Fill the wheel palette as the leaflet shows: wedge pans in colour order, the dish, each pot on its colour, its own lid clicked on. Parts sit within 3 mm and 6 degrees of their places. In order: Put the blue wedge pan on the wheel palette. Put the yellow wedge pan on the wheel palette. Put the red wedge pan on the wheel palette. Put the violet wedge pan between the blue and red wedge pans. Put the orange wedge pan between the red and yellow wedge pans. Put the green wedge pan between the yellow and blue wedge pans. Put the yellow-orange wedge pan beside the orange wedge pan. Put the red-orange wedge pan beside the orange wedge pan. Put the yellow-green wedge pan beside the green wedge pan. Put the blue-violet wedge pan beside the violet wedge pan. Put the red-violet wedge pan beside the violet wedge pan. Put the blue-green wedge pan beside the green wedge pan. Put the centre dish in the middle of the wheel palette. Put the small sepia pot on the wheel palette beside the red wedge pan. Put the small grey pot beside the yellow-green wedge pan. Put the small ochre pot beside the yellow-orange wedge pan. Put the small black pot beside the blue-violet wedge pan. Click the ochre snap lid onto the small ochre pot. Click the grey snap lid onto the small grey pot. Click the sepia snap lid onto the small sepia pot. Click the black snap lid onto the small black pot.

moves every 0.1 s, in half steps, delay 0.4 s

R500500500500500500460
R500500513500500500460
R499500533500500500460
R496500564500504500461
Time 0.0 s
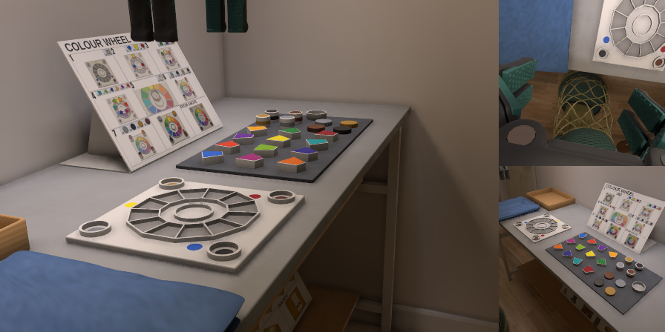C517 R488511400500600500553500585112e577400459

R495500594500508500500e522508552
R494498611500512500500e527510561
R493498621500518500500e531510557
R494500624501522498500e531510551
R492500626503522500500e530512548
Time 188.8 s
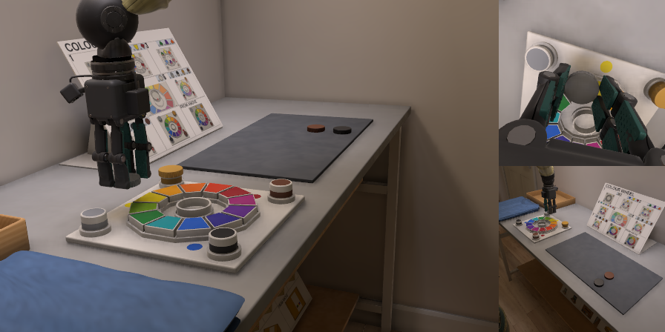C517 R450565452500600500540499591042e544444491

R498510496
R500506500
hold
hold
hold
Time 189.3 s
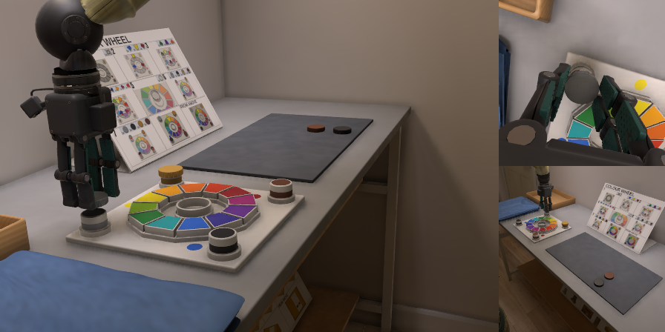C517 R442568440500600500540500591042e536448482

hold
hold
R502500501
hold
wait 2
R498502499
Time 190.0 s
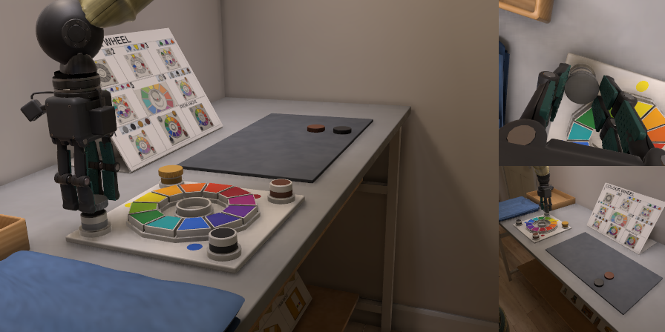C517 R442569440500600500540500592042e535448482

R500506497
R500510497
R498510499
R498510499
R500510500
R501510498
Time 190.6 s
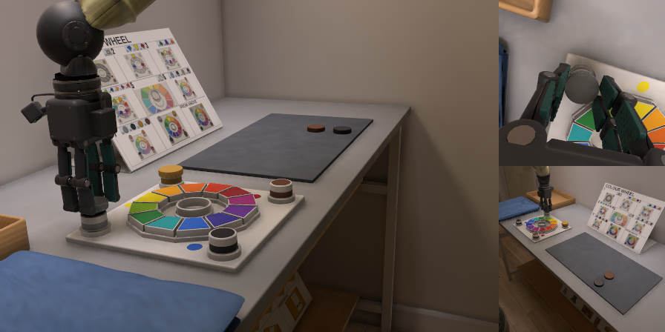C517 R442570440500600500540500591042e535448482

R501510498
R500510500
R500512500e498512509
R500516500e497514510
R500520500e495512503
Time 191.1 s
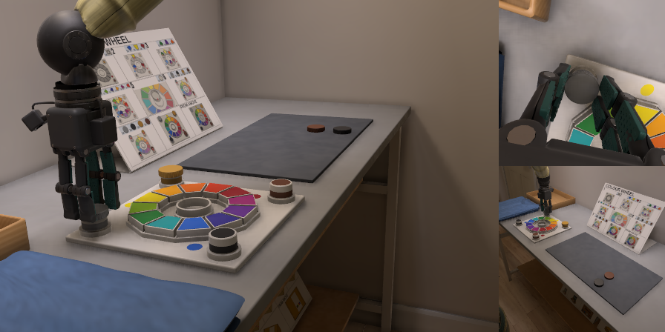C517 R442573440500600500540500591042e534450481

R500522500e494512501
R500522500e496510499
R500518500e496506499
R500514500e497504500
R500510500e500502500
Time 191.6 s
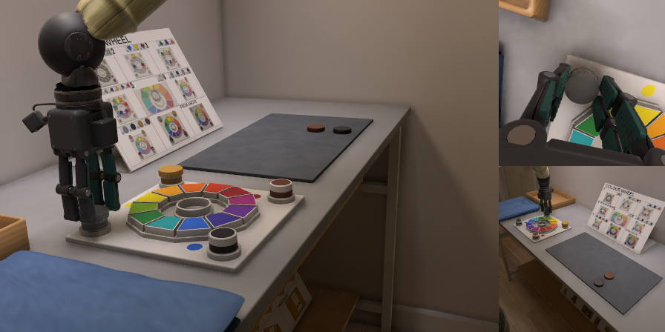C517 R442573440499600500540500592042e534451483

R500508500e500502500
Re498502499
hold
hold
R500500500
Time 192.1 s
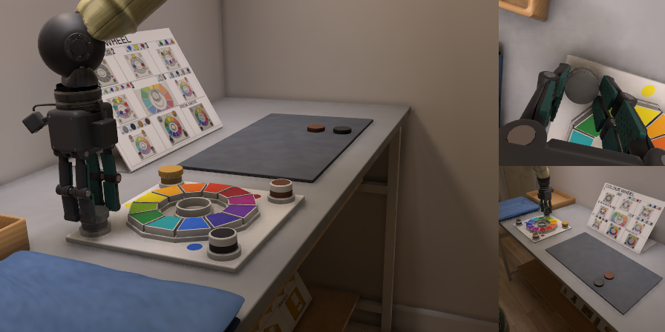C517 R442573440500600500540500592042e534451482

hold
hold
hold
R500500500500500500514
hold
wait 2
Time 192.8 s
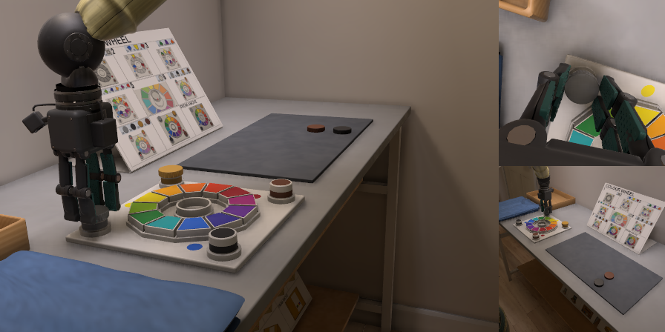C517 R442573440500600500540500591042e534451482

R500496500
R502482501
R508470509
R525470533
R540478561e546482551
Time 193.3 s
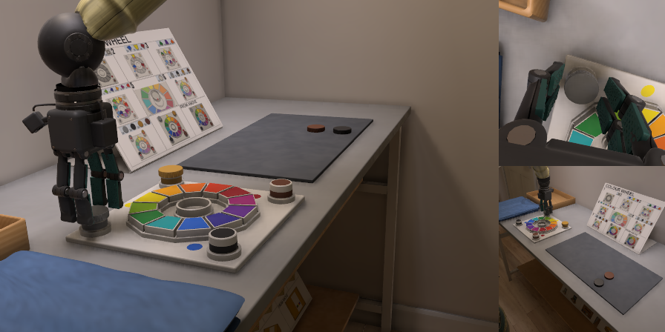C517 R442573440500600500540500591056e534451482

R557486585498502499500
R565492600498504499500
R570494604500506500500e575482569
R571498603500506500500e576488571
R570500607500506500500e576490565
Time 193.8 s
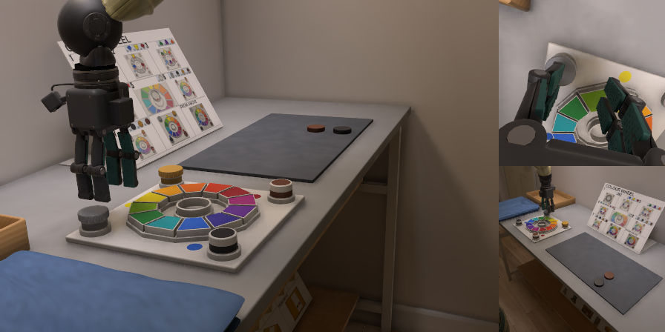C517 R450567452500600500541500591056e544445492

R570500607501506498500e577492561
R568498603501506498500e578498556
R570498604501506498500e580500553
R570500607501506498500e580502550
R570500604498506499500e581504549
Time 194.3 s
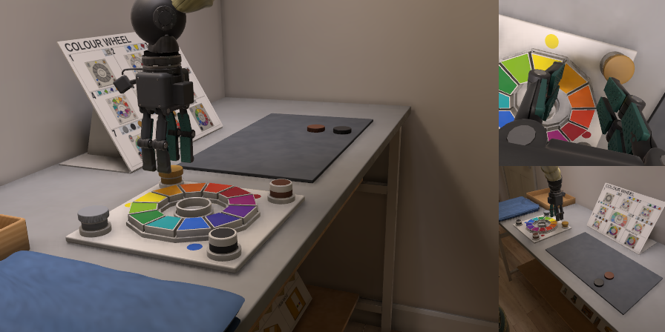C517 R469566481499600500546501589056e565441510

R570500604498506499500e581506546
R570500604501506498500e582510542
R570498604e582512539
R570500604501504498500e582514536
R567498604501506498500e580516532
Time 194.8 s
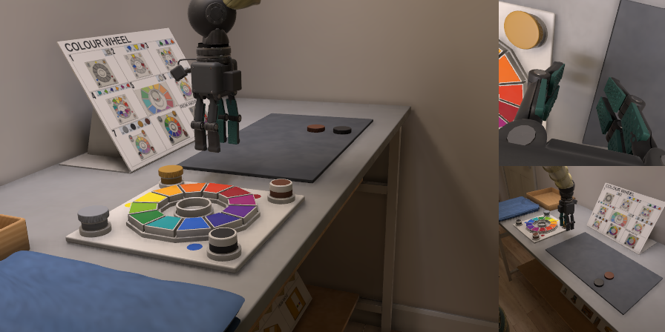C517 R489566510499600499551502586056e589442525

R568500606501506498500e577520530
R568498606501506498500e576520527
R570498604501506498500e573522524
R570500604503506500500e572524520
R567500604503506500500e566524518
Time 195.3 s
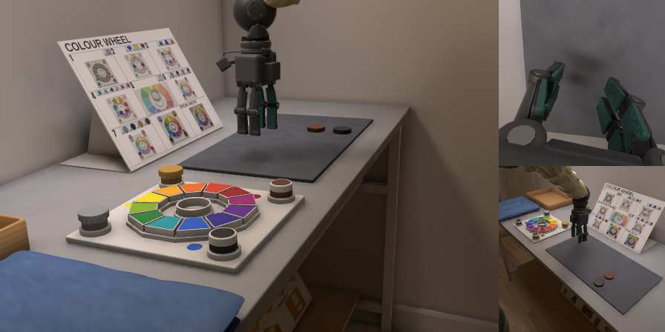C517 R508566539500600499555501584056e612447535

R567500604500506500500e561528517
R565502603500506500500e555528515
R563508596501506498500e547530513
R557516585e534530512
R543528567e520528511
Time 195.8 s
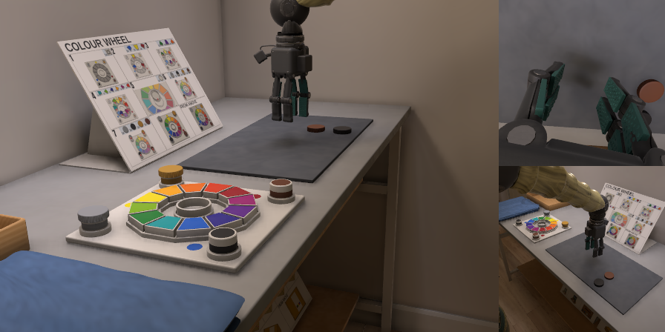C517 R525567565499600499559501581056e628453540

R528532544e508522509
R513530521e499516507
R503524505
R498512499
hold
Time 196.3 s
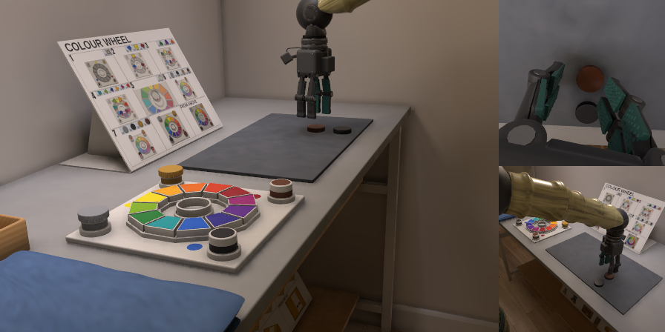C517 R541573589500600499562501579056e640463544

R500498497
hold
hold
R498498499
R497498497
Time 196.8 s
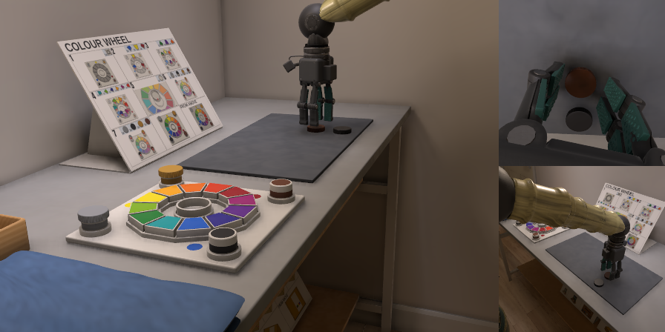C517 R542576590500600499562501579056e639464545

hold
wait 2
R500506497502502501500
R500512497
R500516497500502500500
R501516498
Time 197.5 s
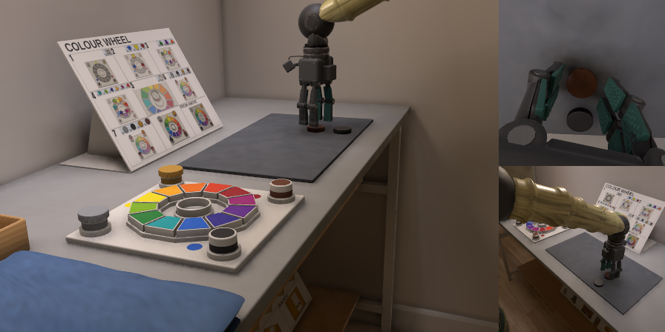C517 R541576590500600499562501579056e639464545

R500510500
hold
hold
R500498497
R500498497500500500477
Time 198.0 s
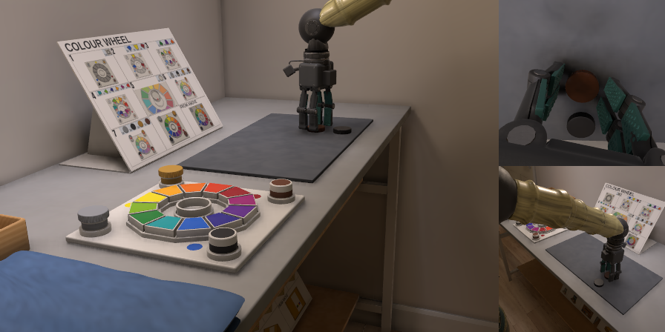C517 R541579590500600500563501578056e638465545

hold
hold
hold
R500496500
R500478497503500500500
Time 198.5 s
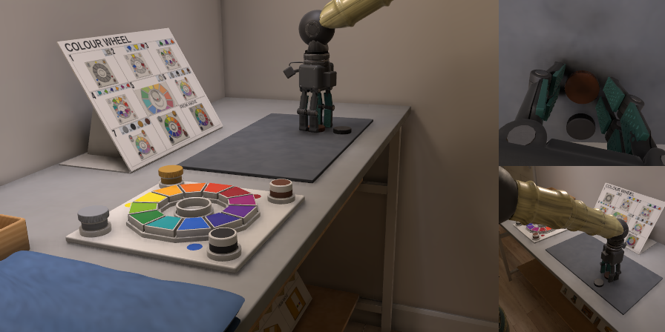C517 R541580590500600499563501578047e638465545

R499458492
R494444469e515476489
R486442445e514470486
R479454413e506464484
R473470387e497460482
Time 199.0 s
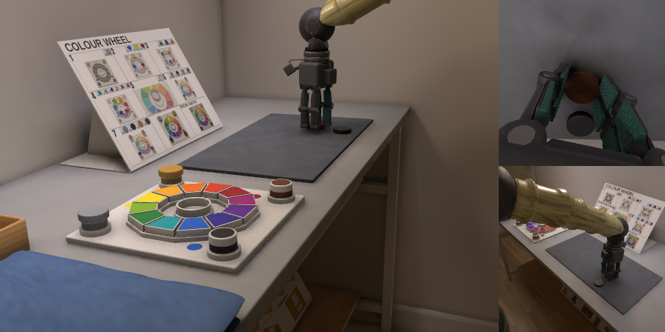C517 R541577590500600501563500578043e639464545

R471484378e486462483
R472492376e477466484
R472498376e470466483
R471500375e463468482
R471500375e456468482
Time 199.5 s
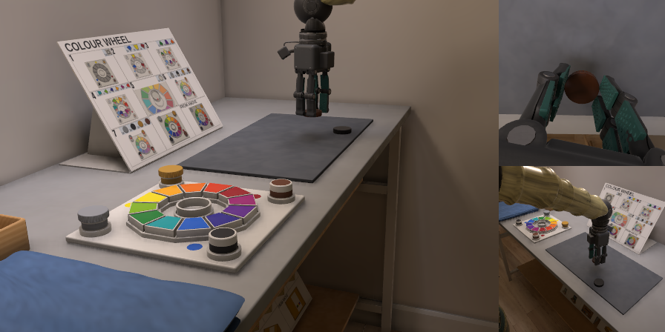C517 R536565568500600501563499578043e641455541

R471500375e451466478
R471500375e442466476
R471502375e439466473
R471502378e433468471
R471500375e427468466
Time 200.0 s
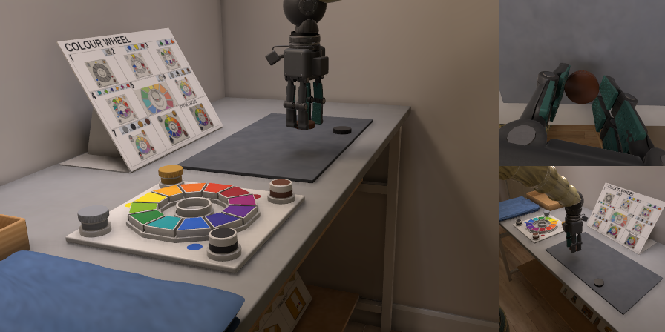C517 R528565531500600501563499578043e629442534

R471498375e424468461
R470500376e421472458
R472502383498498499500e422476456
R475504392e425480456
R478506410497500500500e437484461
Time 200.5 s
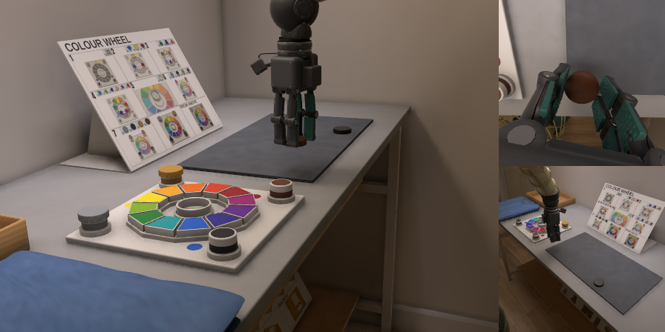C517 R520565498500600502563499578043e610432524

R482506428e449490468
R487510453e462498479
R492514472e472502490
R496514489e484504497
R500510497e493504499
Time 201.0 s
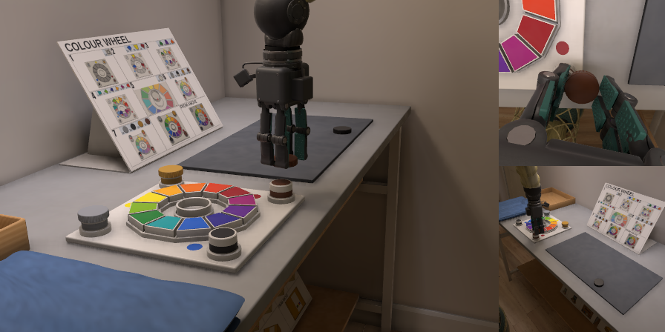C517 R514566473500600501562499578043e594426514

Re499504502
hold
hold
hold
hold
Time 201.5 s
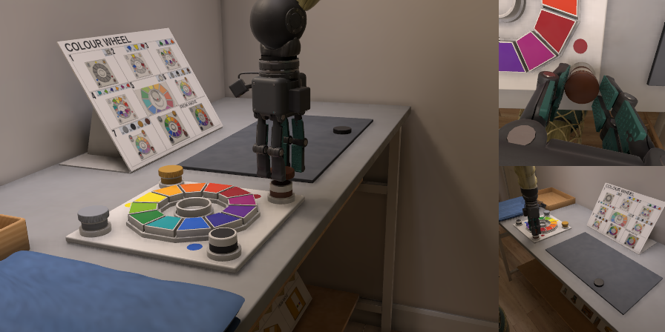C517 R513569468500600500562500578043e587426511

R500502500
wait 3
R500502500
R500506500
R500508497499500502500
R500510497
R500510500
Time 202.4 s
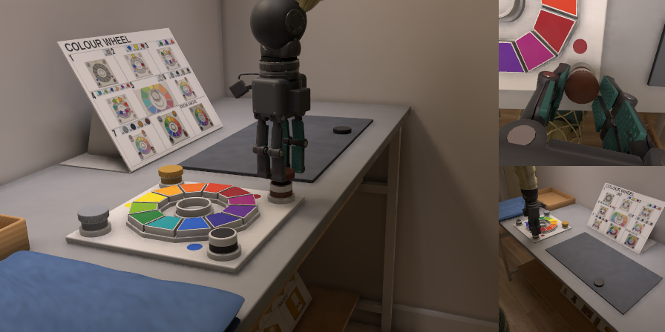C517 R513569468500600500562500578043e587427511

R500510500
R500510500
R501510498
R500510497
R498512499
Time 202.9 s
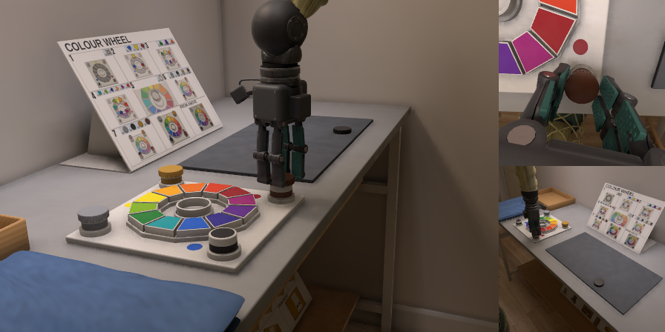C517 R513572468499600500562501578043e585428511

R500516500e489510504
R500522500e488512505
R500522500
hold
R501516498
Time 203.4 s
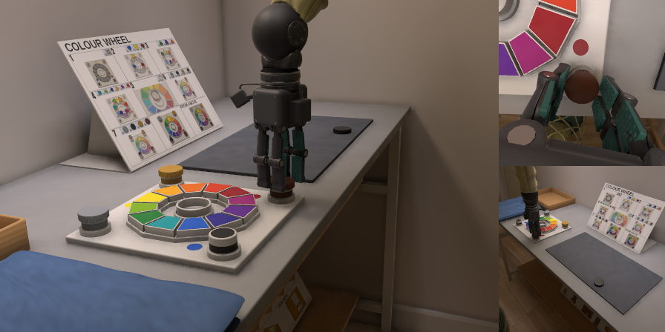C517 R513573468499600500562500578043e584428511

R501512498
R501506498
R501504498
hold
hold
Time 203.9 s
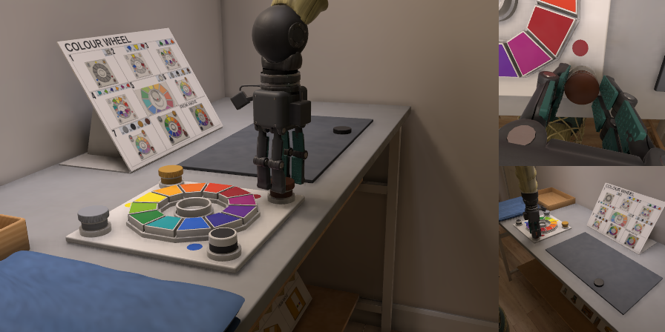C517 R513574468499600500562501578043e583428510

R500500500500500500500
hold
hold
hold
R500500500500500500513
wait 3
R500498497
R501484498501500498500
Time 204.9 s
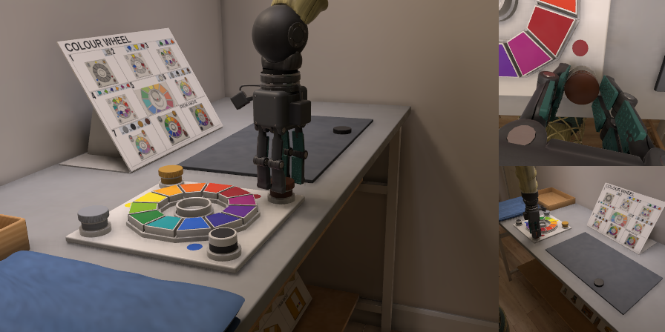C517 R513574468499600500562501578055e584428511

R502470504
R510468526500498500500e546496520
R521474553e565506538
R532482584498492499500e583516550
R539488604500486500500e596526556
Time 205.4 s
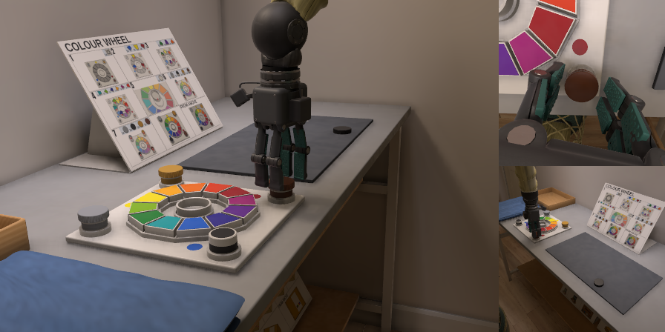C517 R513570468500600501562500578056e586427510

R544494614500484500500e602534558
R546498618501484498500e599538553
R544500619501484498500e597540546
R543500618501484498500e595542539
R543500618503482500500e590542533
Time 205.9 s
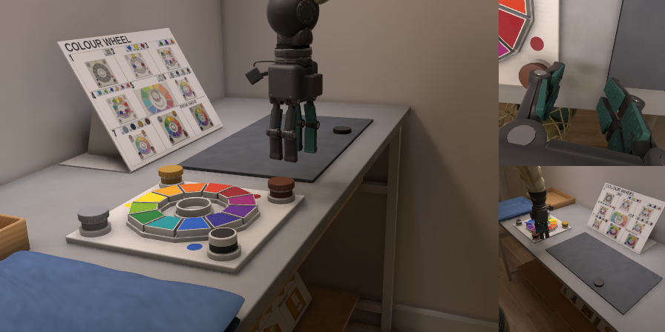C517 R521566488499600500556501583056e604430521

R544500619503482500500e582542529
R544500619501482498500e581542525
R544500619501484498500e572544520
R543500618503484500500e567544516
R543498618503482500500e558542514
